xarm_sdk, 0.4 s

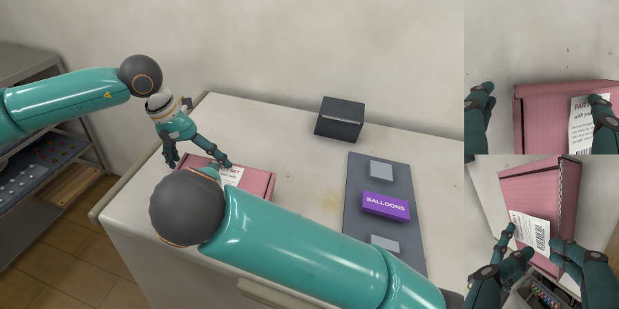R 521 -12 888, 62 23 -75, -77 1 -64, 20, tips 0 -19 146, 12 18 146, -12 18 147. L 639 64 841, 17 -29 -94, -5 -96 29, 126, tips 0 76 145, 12 -74 147, -12 -74 147. Base. Camera 244 -153 1269, 70 24 -68, 32 -95 0
right.set_servo_cartesian([520.8, -12.0, 887.6, -139.5, 10.5, -82.2])
right.set_gripper_position(135)
right.move_thumb(0.0, -19.0, 145.9)
right.move_index(11.5, 17.9, 146.5)
right.move_middle(-11.5, 18.5, 147.1)
left.set_servo_cartesian([638.8, 64.5, 841.1, 163.0, -10.2, 0.0])
left.set_gripper_position(850)
left.move_thumb(0.0, 75.7, 145.5)
left.move_index(11.5, -74.4, 146.7)
left.move_middle(-11.5, -74.0, 146.8)
base.move(0.0, 0.0, 0.0)

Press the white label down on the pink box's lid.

right.set_servo_cartesian([504.9, -34.7, 891.3, -144.3, 8.7, -84.8])
right.set_gripper_position(345)
right.move_thumb(0.0, -36.7, 145.7)
right.move_index(11.5, 35.6, 146.5)
right.move_middle(-11.5, 36.0, 146.9)
left.set_servo_cartesian([639.1, 66.5, 829.6, 165.8, -9.6, -0.2])
left.set_gripper_position(794)
left.move_thumb(0.0, 60.9, 150.4)
left.move_index(11.5, -74.3, 146.8)
left.move_middle(-11.5, -73.9, 146.8)
